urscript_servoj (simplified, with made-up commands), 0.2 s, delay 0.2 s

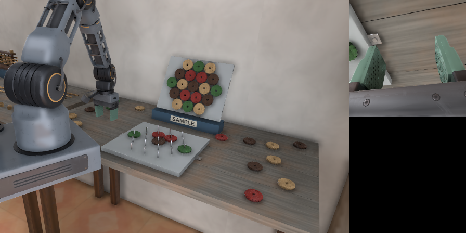R joints -39 35 118 -1 28 16, 369 248 88, 0 0 -100, -39 92 0, 68. Torso joints 556. Base. Camera -100 -742 524, 61 70 -37, 77 -64 6
servoj([-0.6790, 0.6051, 2.0526, -0.0108, 0.4828, 0.2862])
rq_move(72)
set_torso([0.556])
set_base([0.000, 0.000, 0.0000])

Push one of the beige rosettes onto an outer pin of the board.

servoj([-0.8987, 0.6586, 1.9477, -0.0016, 0.5330, 0.4974])
set_base([0.000, 0.000, -0.0001])
